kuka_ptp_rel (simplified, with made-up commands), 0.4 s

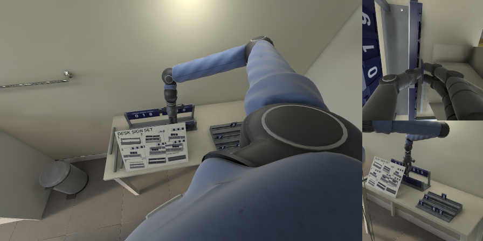R joints 73 62 -98 108 -71 -11 -15, 611 -406 150, -6 5 -100, -86 51 7, 0, tips 0 -11 175, 15 9 177, -15 9 177. Torso joints 886. Base. Head -41 52. Camera 115 -57 954, 46 -40 -79, -65 -76 0

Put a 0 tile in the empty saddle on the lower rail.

PTP_REL {A1 0.04, A2 -0.28, A3 0.08, A4 -0.18, A5 -0.14, A6 0.06, A7 0.12}
SET_base({forward 0.0, left 0.1, turn_left 0.05})
